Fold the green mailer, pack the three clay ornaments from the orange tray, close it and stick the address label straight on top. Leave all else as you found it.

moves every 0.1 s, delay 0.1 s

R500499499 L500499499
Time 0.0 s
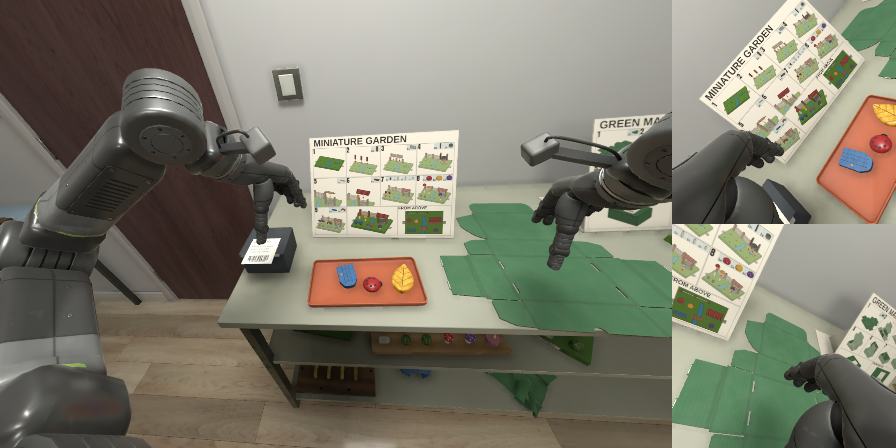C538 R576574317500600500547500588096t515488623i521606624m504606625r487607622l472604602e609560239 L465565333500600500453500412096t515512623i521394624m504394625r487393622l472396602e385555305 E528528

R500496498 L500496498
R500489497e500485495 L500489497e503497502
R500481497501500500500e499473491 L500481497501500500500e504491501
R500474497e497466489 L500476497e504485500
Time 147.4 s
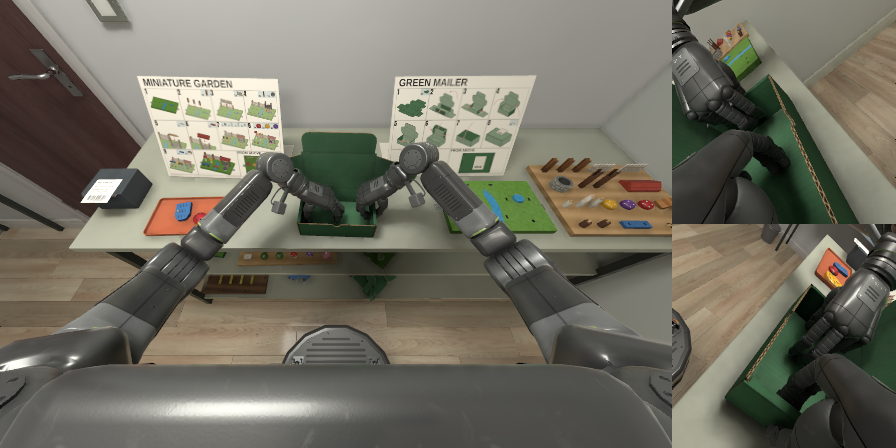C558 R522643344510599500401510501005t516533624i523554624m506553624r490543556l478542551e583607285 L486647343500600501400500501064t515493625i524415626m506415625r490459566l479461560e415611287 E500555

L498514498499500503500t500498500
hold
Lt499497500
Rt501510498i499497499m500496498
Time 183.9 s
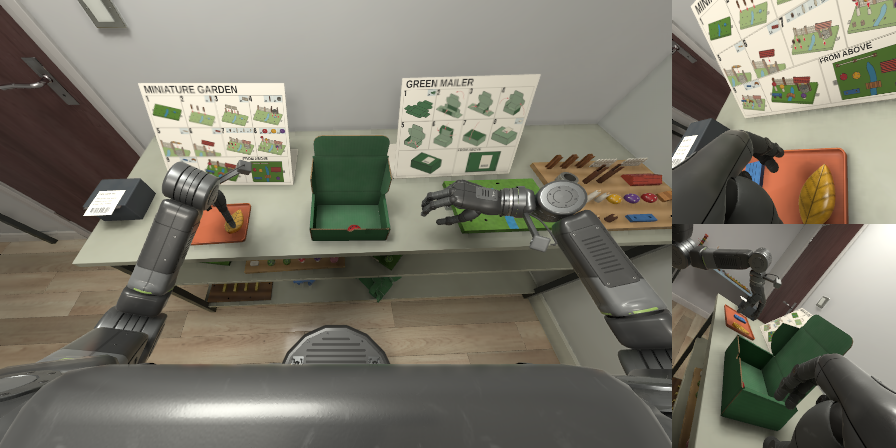C558 R556620326453587517419450530036t514521624i524573626m506572625r490540566l478539560e616603240 L417630339500600500562500421096t516510624i523397625m506402626r490460566l479461559e398621260 E500555

hold
Lm500497500
L499503500t500495501i500506501m500507500
L499510500t500489501i500511501m500512500
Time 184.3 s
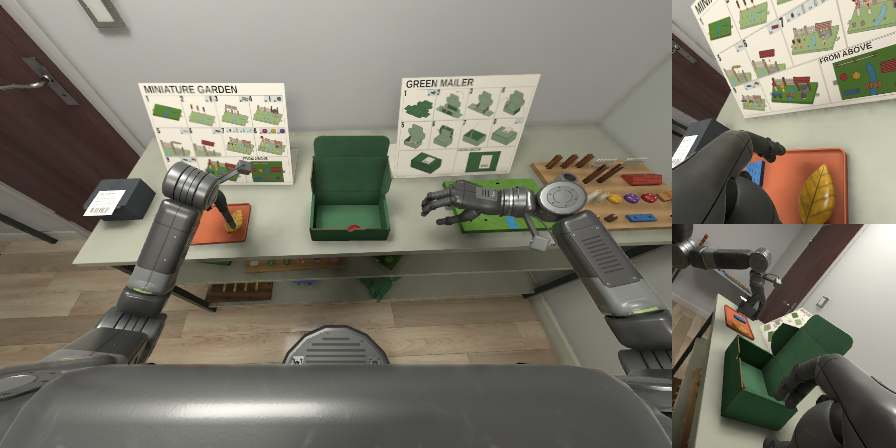C558 R556620326453587517419450530036t514521624i524573626m506572625r490540566l478539560e616603240 L417630339500600500562500421096t515512623i524395625m506394625r490460566l479461559e398621260 E500555

L500512500t500486501i500511500m500512500
L500507499t500494500m500505500
Lt500495500i500500499m500505500
Lt500497500i500499500m500501500
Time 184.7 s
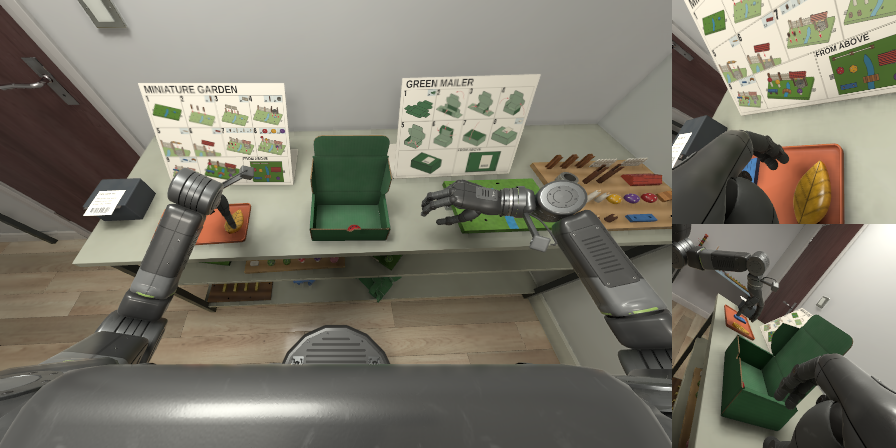C558 R556620326453587517419450530036t514521624i524573626m506572625r490540566l478539560e616603240 L418634339500600500562500421077t515499624i524408625m506407625r490460566l479461559e398622258 E500555

Lt500492500i500502500m500503500r500499498l500500499
Lt500498500i500501500m500501500r500499500l500500501
Lt500501500i500502500l500500501
L499506504r500500501
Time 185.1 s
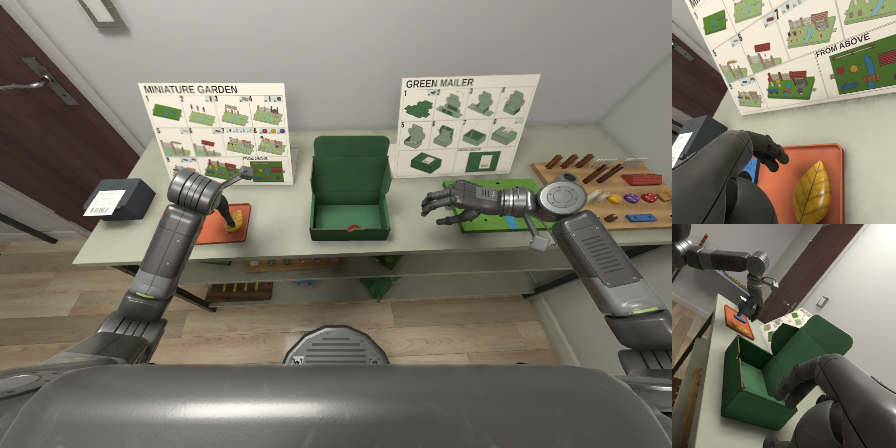C558 R556620326453587517419450530036t514521624i524573626m506572625r490540566l478539560e616603240 L417634339500600500562500421070t515495624i524409625m506409625r490459566l479461560e398622258 E500555

L500516511500499500500
L501522512
L500521507
L500520502
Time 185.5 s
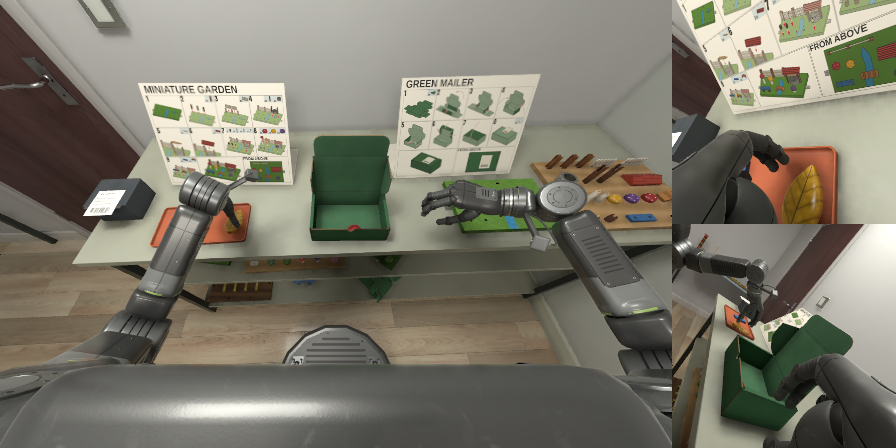C558 R556620326453587517419450531036t514521624i524573626m506572625r490540566l478539560e616603240 L418641343500600500562500422071t515496624i524410625m506409625r490459566l479461560e400623258 E500555

L500519500
L500514499
L499506499
hold
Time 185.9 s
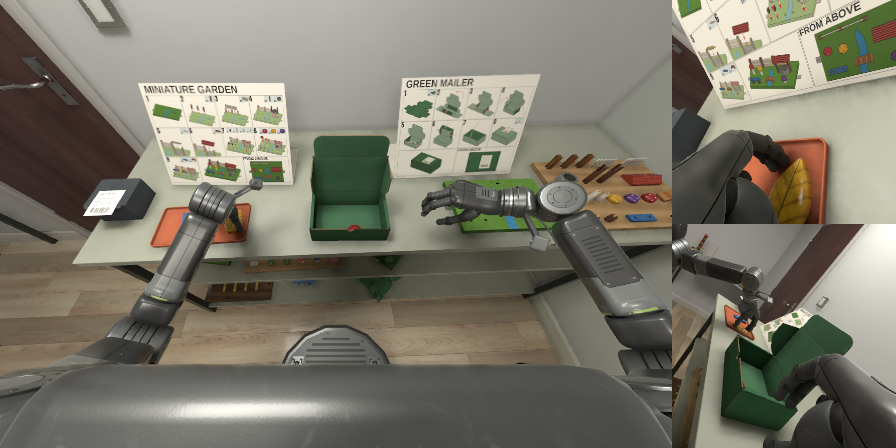C558 R556620327453587517419450530036t514521624i524573626m506572625r490540566l478539560e616603240 L418647343500600500562500422071t515496624i524410625m506410625r490459566l479461560e401625256 E500555

hold
Lt500495500i500505500m500505500
hold
L499501500499500500500t500495500i500505500
Lt500495500i500505500m500505501
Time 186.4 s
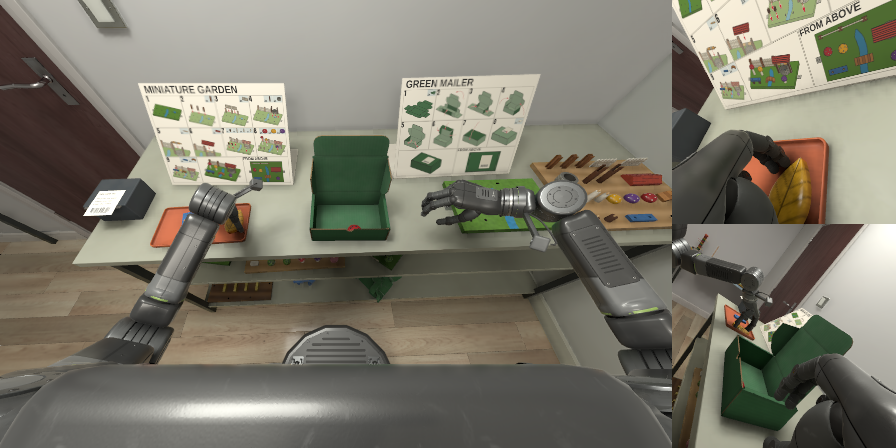C558 R556620327453587517419450530036t514521624i524573626m506572625r490540566l478539560e616603240 L418647343500600500562500422064t515493624i524414625m506413625r490459566l479461560e401624256 E500555

Lt500495500i500505500m500505500
Lt500495500i500505500m500505500
Lt500496500i500505500m500505500
Lt500495500m500505500
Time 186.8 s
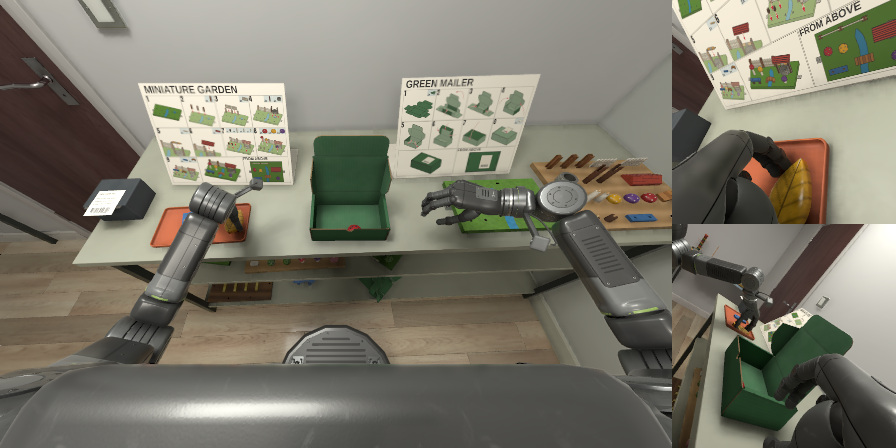C558 R556620327453587517419450530036t514521624i524573626m506572625r490540566l478539560e616603240 L418647343500600500562500422056t515489624i524418625m506419625r490459566l479461560e401624256 E500555

Lt500501500i499500500m500505500
Lt500501500i500499500m500505500
Lm500505500
Lt500496500i500502500m501500500l500500499
Lt501490500i500504500m500501500r500500497l500500497
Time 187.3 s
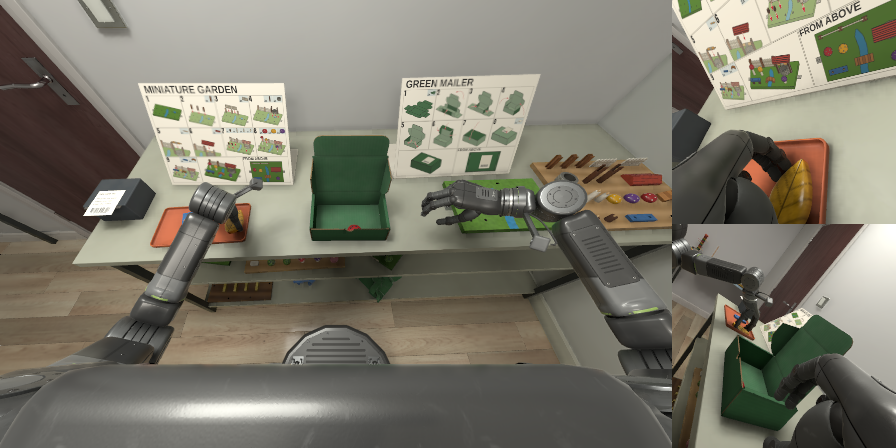C558 R556620327453587517419450530036t514521624i524573626m506572625r490540566l478539560e616603240 L418647343500600500562500422054t515490624i524419625m506424625r490459566l479461560e401624256 E500555

Ll501500497
Li500504500m500503500r500500497
Lt500492499m500504499r500500497l501499498
Ll500500498
Lr500500497l500500498
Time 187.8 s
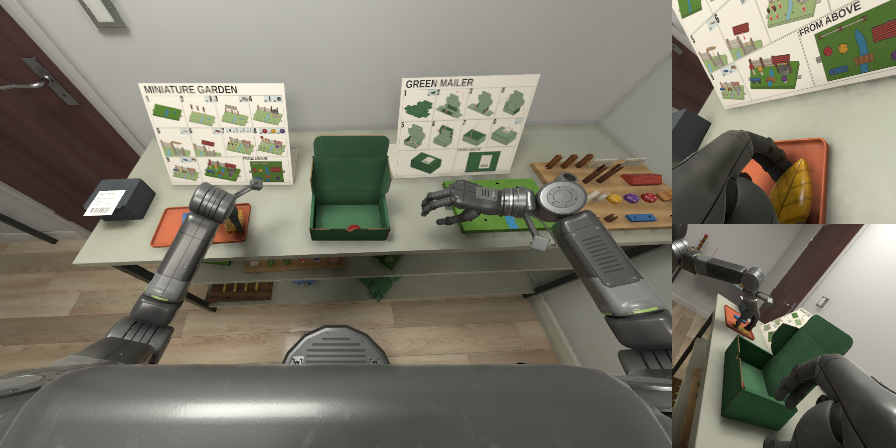C558 R556620327453587517419450530036t514521624i524573626m506572625r490540566l478539560e616603240 L418647343500600500562500422051t515488624i524420626m506423625r490460561l479460555e401624256 E500555

Lr500500497l500500498
L500500499
L500496499
L499490500i499504500r499499499l500499499
L499484501
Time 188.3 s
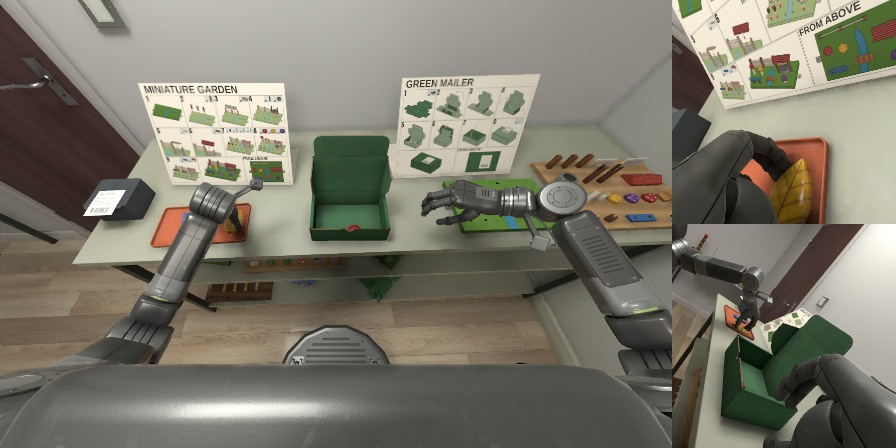C558 R556620326453587517419450530036t514521624i524573626m506572625r490540566l478539560e616603240 L418646343500600500562500422051t515488624i524420626m506423625r490460559l479460554e401624256 E500555

L499479500
L499476500i500504499r500499499l500499499
L499481500
L500490500
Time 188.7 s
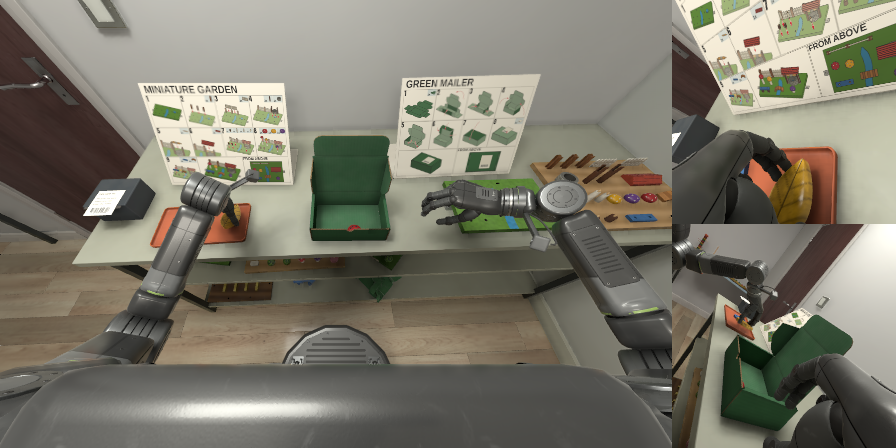C558 R556620326453587517419450530036t514521624i524573626m506572625r490540566l478539560e616603240 L417637343500600500562500422051t515488624i524420625m506423625r490458558l478459552e400623260 E500555

hold
hold
hold
L514498491500506500500e497500496
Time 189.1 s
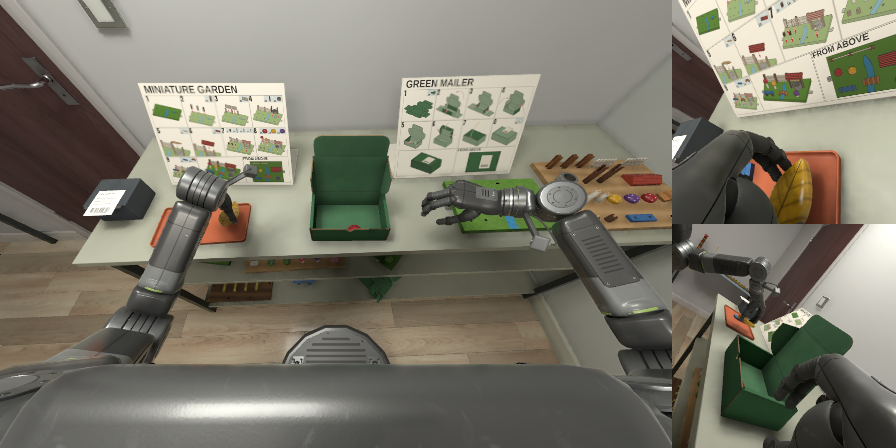C558 R556620326453587517419450530036t514521624i524573626m506572625r490540566l478539560e616603240 L418636343500600500562500422051t515488624i524420625m506423625r490458558l478458552e400622260 E500555

L530495483500513500500
L540494477500518500500
L543494475500519500500
L543494474500520500500
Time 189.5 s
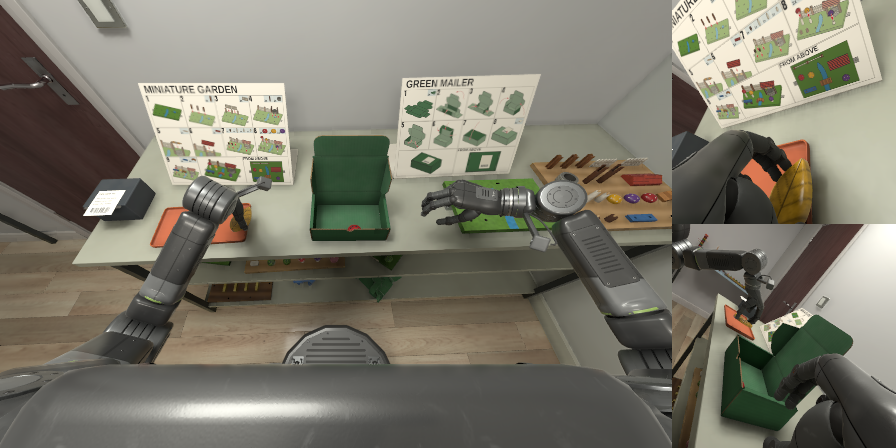C558 R556620326453587517419450530036t514521624i524573626m506572625r490540566l478539560e616603240 L433634334499600500543500410051t515488624i524420625m506423625r490458558l478458552e401624257 E500555

L543494474499520499500t502492500
L543493475499520499500
L544493475500520499500
L544493475500520500500e509503504
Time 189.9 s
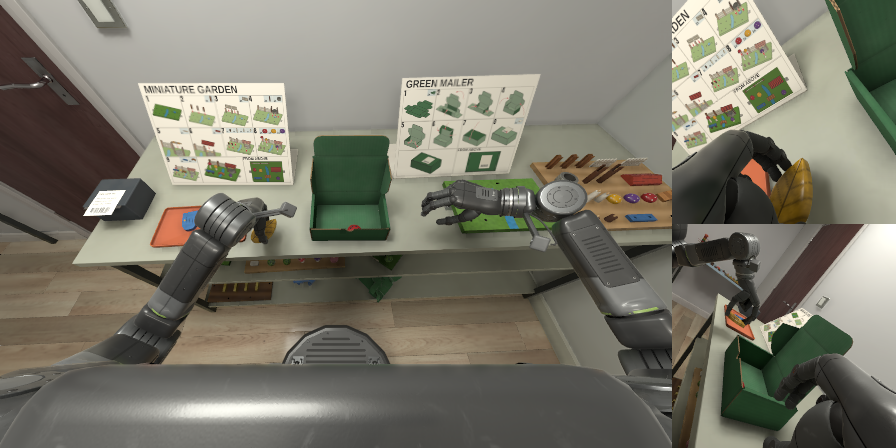C558 R556620327453587517419450530036t514521624i524573626m506572625r490540566l478539560e616603240 L451631323500600500515500401051t516488625i524420625m506423625r490458558l478458552e404626256 E500555

L544494476500520500500e511502507
L542494481500519499500
L544494487499520499500
L543493503499520500500
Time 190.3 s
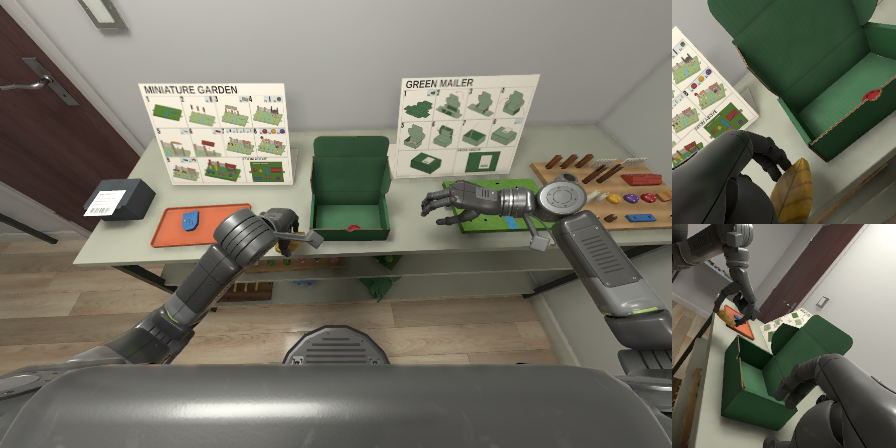C558 R556620327453587517419450530036t514521624i524573626m506572625r490540566l478539560e616603240 L470629314500600500485500401051t516488625i524420625m506423625r490458558l478458552e410627261 E500555

L542494519500519500500
L537495534500517499500t499492499
L532495544500515499500
L529495550500513499500
